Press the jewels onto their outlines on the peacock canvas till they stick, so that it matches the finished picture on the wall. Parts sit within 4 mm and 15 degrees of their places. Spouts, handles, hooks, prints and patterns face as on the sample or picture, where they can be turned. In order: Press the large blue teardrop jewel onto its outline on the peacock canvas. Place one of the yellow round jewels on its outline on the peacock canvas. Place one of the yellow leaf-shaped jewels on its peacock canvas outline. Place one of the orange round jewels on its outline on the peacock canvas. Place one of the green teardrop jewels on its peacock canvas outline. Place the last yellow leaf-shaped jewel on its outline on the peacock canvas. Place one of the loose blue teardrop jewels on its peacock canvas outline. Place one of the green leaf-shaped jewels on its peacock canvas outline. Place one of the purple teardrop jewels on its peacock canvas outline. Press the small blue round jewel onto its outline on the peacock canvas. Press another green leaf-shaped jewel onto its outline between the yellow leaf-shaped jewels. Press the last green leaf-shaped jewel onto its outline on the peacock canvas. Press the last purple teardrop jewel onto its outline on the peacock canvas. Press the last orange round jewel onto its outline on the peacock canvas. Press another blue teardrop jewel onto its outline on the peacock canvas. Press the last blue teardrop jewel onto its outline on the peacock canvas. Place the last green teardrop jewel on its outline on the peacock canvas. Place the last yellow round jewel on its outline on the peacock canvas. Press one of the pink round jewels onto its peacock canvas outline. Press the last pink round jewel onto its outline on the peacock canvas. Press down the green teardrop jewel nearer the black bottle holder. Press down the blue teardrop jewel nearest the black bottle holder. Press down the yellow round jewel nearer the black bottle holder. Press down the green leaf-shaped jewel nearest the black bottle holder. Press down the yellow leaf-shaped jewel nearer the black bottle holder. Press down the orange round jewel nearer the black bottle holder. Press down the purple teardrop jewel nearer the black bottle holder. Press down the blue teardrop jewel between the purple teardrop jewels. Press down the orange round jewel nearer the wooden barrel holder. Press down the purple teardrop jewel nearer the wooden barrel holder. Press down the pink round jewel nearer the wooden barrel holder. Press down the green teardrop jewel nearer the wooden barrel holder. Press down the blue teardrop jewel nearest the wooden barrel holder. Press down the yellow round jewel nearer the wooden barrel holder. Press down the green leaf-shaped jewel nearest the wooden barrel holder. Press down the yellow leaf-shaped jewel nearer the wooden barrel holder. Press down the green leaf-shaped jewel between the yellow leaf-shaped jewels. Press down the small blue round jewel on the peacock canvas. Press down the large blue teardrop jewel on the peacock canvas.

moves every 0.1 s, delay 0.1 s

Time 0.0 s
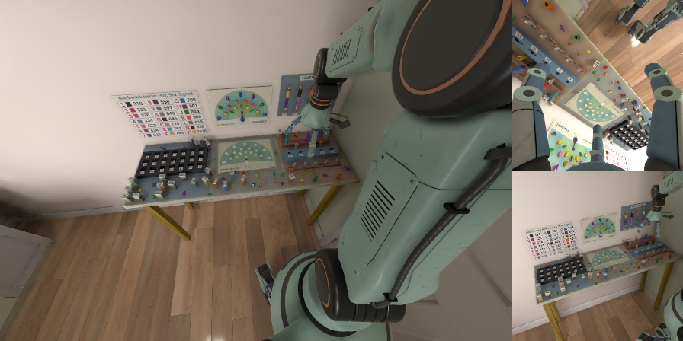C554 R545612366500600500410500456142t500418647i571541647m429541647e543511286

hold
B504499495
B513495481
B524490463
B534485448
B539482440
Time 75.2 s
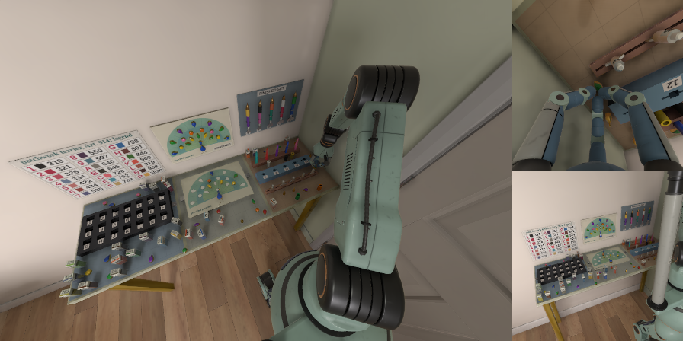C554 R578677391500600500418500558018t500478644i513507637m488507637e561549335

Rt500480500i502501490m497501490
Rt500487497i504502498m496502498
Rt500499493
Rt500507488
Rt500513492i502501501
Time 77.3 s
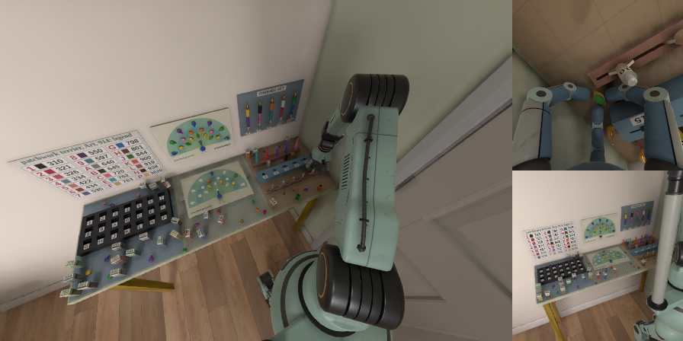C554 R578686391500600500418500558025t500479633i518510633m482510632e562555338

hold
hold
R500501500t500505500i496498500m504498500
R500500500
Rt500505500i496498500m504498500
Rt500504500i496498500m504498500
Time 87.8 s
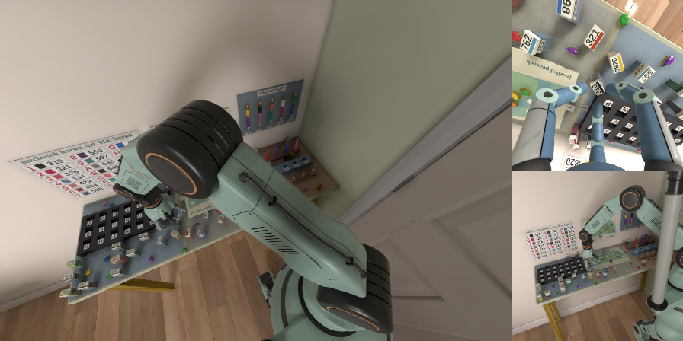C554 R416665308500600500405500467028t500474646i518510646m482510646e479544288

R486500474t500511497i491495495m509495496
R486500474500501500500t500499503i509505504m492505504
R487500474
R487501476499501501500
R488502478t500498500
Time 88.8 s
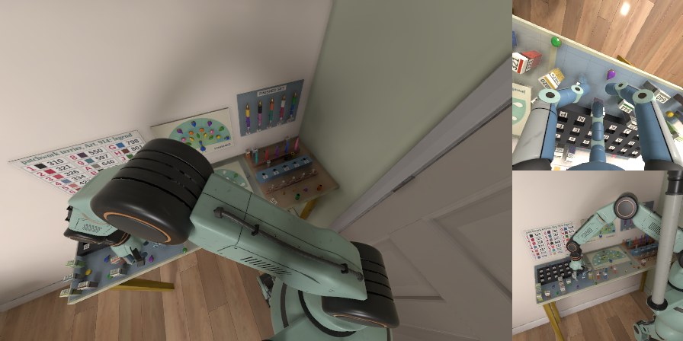C554 R403666282500600500405500470028t500478646i519511647m481511647e471549275

R494506489
R495506491500501500500
R497505496
R499504499
R500504499
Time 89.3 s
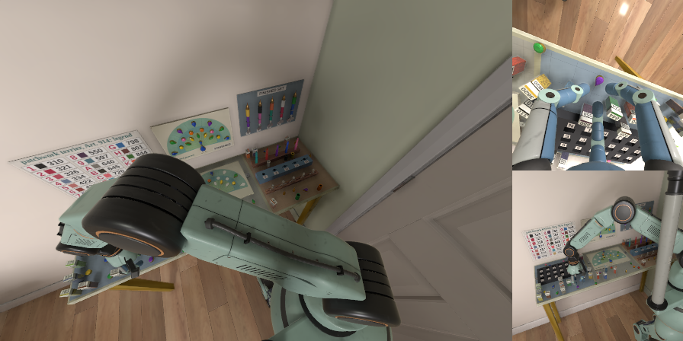C554 R400670278500600500404500471028t500478646i519511647m481511647e469552273

R500504499
hold
hold
R500500500
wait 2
R499506500500497500500t500502500i497498499m503498499
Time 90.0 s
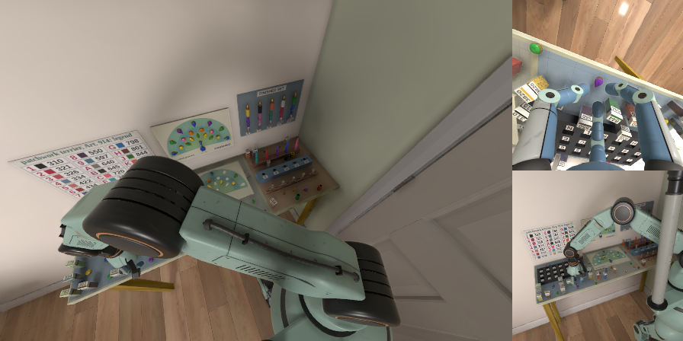C554 R400671277500600500404500471028t500478646i519511647m481511647e468552273

R499512500500495500500t500503499i495497498m504497498
R499520500500495500500t500501500i497498499m502499499
R499524500500497500500t500502499i497498499m503498499
R499520500500498500500t500500501i502501501m498501501
R499511500
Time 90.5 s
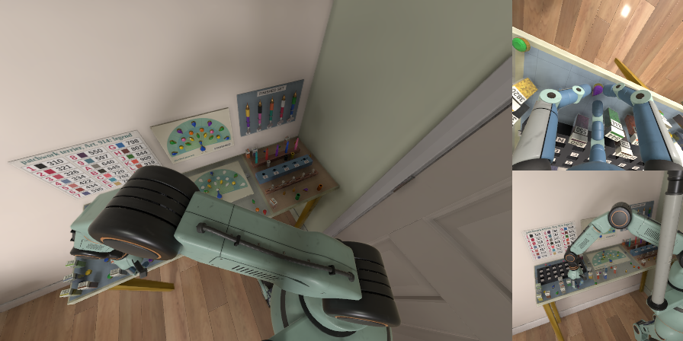C554 R400681277500600500407500464021t500480646i516509646m484509646e465559274

R500505500t500499501
R500503500
R500502500
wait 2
Rt500505500i496498500m503498500
hold
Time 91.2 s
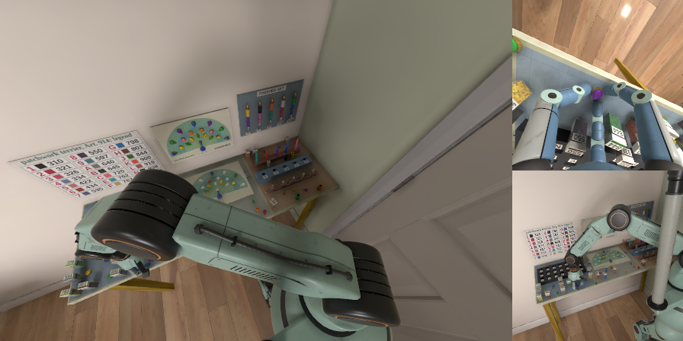C554 R400682277500600500407500464021t500481647i516509646m484509646e464560274

Rt500505500i496498500m504498500
Rt500503500i497498500m504498500
Rt500503499i497498499m502499499
hold
Rt500504498i496498498m503499498
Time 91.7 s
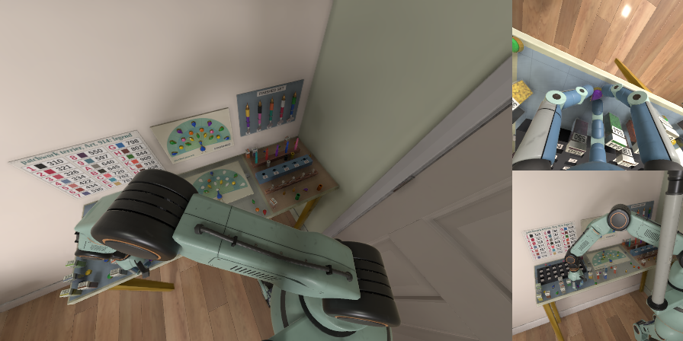C554 R400682277500600500407500464016t500484647i513508647m486508646e464560274

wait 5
R500502500
hold
hold
R500501499
R500500499
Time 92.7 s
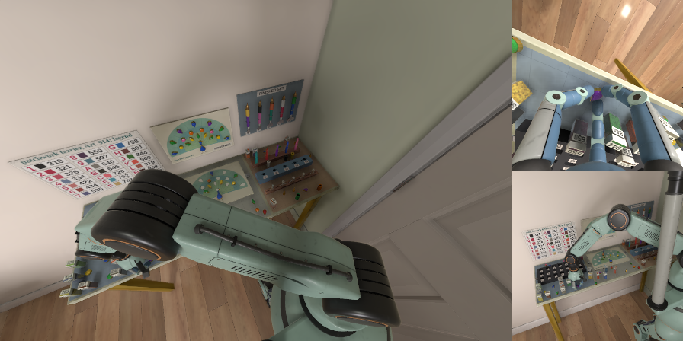C554 R400682277500600500407500464015t500485646i513508646m486508646e464560274

R500498500
R500497500
R500496500
R499497500
hold
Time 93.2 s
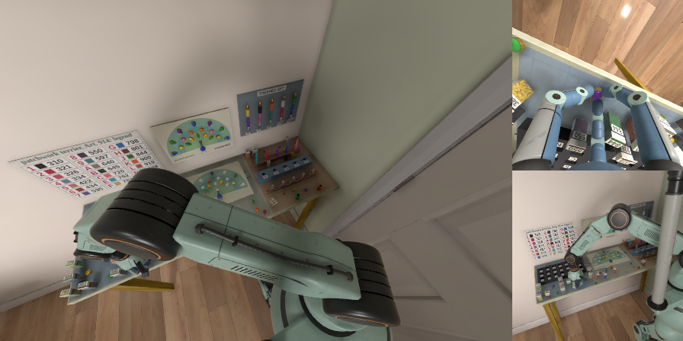C554 R400681277500600500407500464015t500485646i513508646m486508646e465559274

R500499500
hold
hold
hold
R500493500
R500484501500501500500
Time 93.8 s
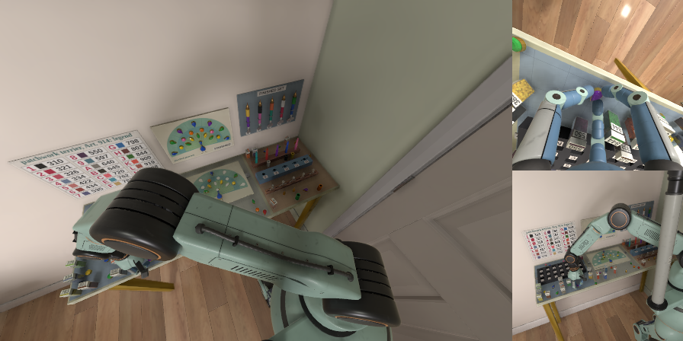C554 R400680277500600500407500464015t500485646i513508646m486508646e465558274

R502472506500505500500
R506466513500510500500
R509469525500519500500t500503499m502498499
R512476534499527500500
R513487539499531500500
